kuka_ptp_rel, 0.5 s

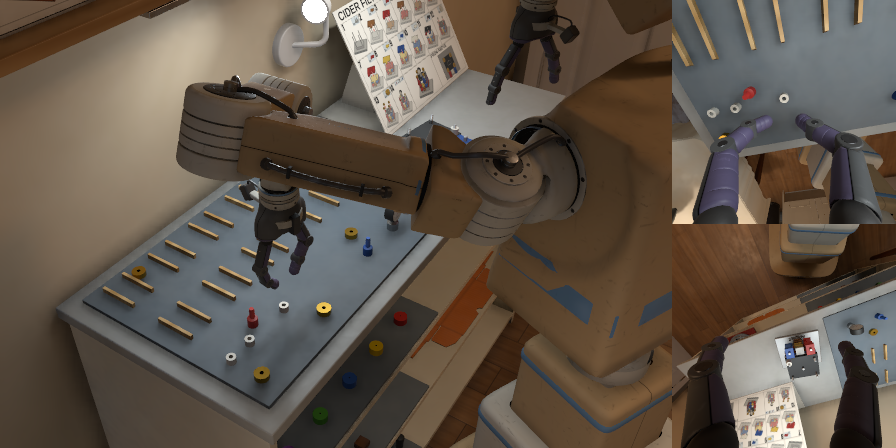R joints 132 10 -116 96 -69 38 84, 386 -132 267, 0 0 -100, 0 100 0, 126, tips 0 -74 146, 0 74 147. L joints 113 55 -126 113 -69 5 -110, 348 377 94, 0 0 -100, 26 -97 0, 26, tips 0 22 146, 0 -21 147. Torso joints 502. Base. Camera -426 755 871, 67 -41 -62, -52 -85 0

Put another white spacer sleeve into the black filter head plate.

R: PTP_REL {A1 -0.02, A2 -0.05, A3 -0.03, A4 -0.08, A5 0.01, A6 0.02, A7 -0.04}
L: PTP_REL {A1 -4.70, A2 -1.04, A3 -0.62, A4 -3.07, A5 3.44, A6 -2.60, A7 -1.77}
L: GRIP(26.2)
SET_base({forward 0.3, left -0.6, turn_left -0.01})
